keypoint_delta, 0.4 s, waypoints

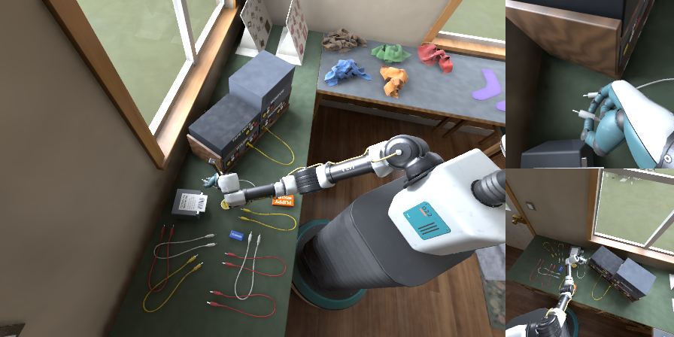R -186 1002 461, -76 64 -10, 34 52 78, 1, tips 17 35 105, 19 57 107, 7 45 64, -10 43 56, -22 42 51. Base. Camera 1054, 3 88 48, 100 -3 0

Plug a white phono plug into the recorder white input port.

R467334507520527517521521509t501503499i501495498m500500500r500500500l501499500 B500500500
